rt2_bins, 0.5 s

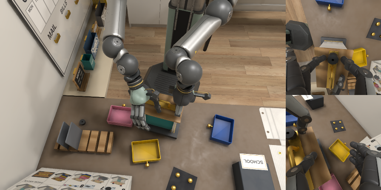R 740 75 987, 35 51 -78, 93 -26 25, 88, tips 0 -54 145, 23 52 147, 0 52 147, -23 52 146. L 649 165 980, -1 0 -100, 100 9 -1, 37, tips 0 29 144, 23 -101 131, 0 -26 147, -23 -102 129. Base. Camera 1014 178 1661, -46 -22 -86, -38 92 -3

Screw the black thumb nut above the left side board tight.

0 128 128 128 128 128 128 71 128 128 128 128 128 128 128 128 128 128 128 128 127 129 127 128 128 128 235 128 114 124 128 131 131 128 147 121 128 131 131 128 128 128
